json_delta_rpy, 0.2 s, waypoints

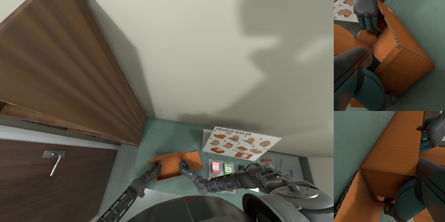R 137 -124 848, 78 -13 -61, 16 99 -1, 0, tips 10 37 123, 17 47 124, 6 45 62, -11 43 55. L 137 95 841, 37 2 -93, -8 100 -1, 11, tips 14 -37 121, 19 -62 124, 4 -63 124, -13 -63 121. Base. Head -12 69. Camera 215 -12 1809, 35 -8 -93, -21 -98 0

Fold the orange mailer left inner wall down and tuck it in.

{"right": {"position": {"x": 0.2, "y": -3.3, "z": -9.8}, "rotation": {"roll": -1.0, "pitch": -0.1, "yaw": 0.1}, "thumb": {"thumb_x": 10.3, "thumb_y": 40.9, "thumb_z": -24.1}, "index": {"index_x": 8.2, "index_y": -36.0, "index_z": -26.8}, "middle": {"middle_x": 0.8, "middle_y": -0.3, "middle_z": 0.6}, "ring": {"ring_x": 0.5, "ring_y": -0.5, "ring_z": 0.4}}, "left": {"position": {"x": 0.7, "y": 1.5, "z": 0.3}, "rotation": {"roll": -0.9, "pitch": -1.2, "yaw": 0.2}, "grip": 0.00, "thumb": {"thumb_x": 6.9, "thumb_y": -32.8, "thumb_z": -18.0}, "index": {"index_x": 0.8, "index_y": 24.1, "index_z": -10.1}, "middle": {"middle_x": 0.8, "middle_y": 10.5, "middle_z": -4.0}, "ring": {"ring_x": 0.8, "ring_y": 6.5, "ring_z": -1.9}}}
